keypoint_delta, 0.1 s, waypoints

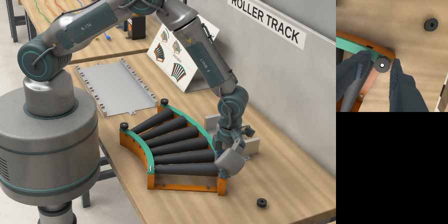R 194 903 1122, 0 100 1, 18 1 -98, 41. Base. Camera 1838, 1 52 85, 100 -3 0

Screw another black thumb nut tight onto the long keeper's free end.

R510499508466501476538501519 B500499500
